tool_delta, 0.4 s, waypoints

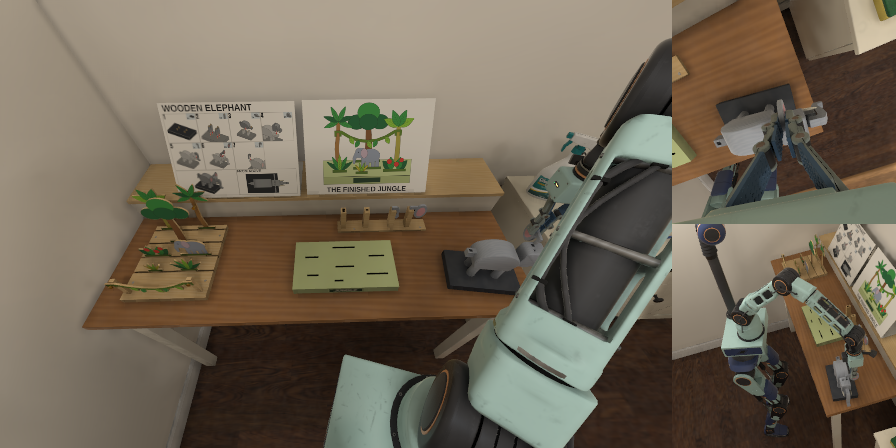R 541 544 423, 0 100 0, 99 0 -11, 6. Base. Camera 747, 0 78 63, 100 0 0

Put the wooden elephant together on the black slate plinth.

R500502506500500500495 B500500500
